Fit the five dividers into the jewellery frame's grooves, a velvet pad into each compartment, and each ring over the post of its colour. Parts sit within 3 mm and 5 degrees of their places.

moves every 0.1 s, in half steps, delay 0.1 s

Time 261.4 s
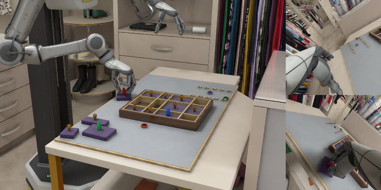C520 R483628604500600500600500495019t516534634i526569635m507570635r489543571e372583591 L534580682500600500402500519103t509510633i525388635m506387635r489387631e505567766

Rt501505501i500492498
Rt501505501i499492498
Rt501506500i499492497
Rt502509499i498492497
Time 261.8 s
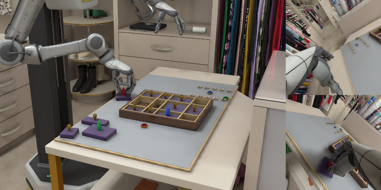C520 R483627604500600500600500495014t516536635i526564634m506570635r489543572e372583591 L534580682500600500402500519103t509510633i525388635m506387635r489387631e505567766

Rt502512498
Rt503515496
Rt503515496
hold
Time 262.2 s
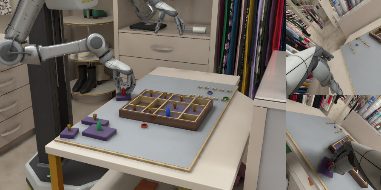C520 R483627604500600500600500495012t516539636i525564634m506570635r489543572e372583591 L534580682500600500402500519103t509510633i525388635m506387635r489387631e505567766

hold
R498474501
R503452500499498498500
R521438492499492498500
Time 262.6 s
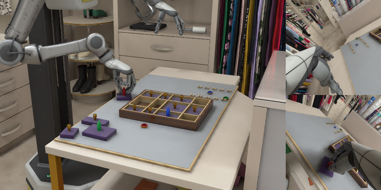C520 R483626604500600500600500495011t517541635i525565634m506570635r489543572e372583591 L534580682500600500402500519103t509510633i525388635m506387635r489387631e505567766

R544438483500486500500
R578450472502476499500
R605466462502464496500
R619482457501454494500
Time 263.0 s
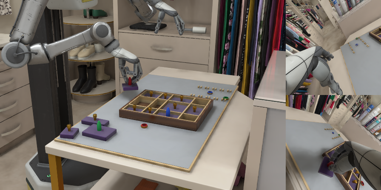C520 R492614601501600500600499505011t517541635i525565634m506569635r489543572e385584579 L534580682500600500402500519103t509510633i525388635m506387635r489387631e505567767

R621492456500448493500
R621496456501446492500
R620496454500444490500
R620498454500444490500e627430427
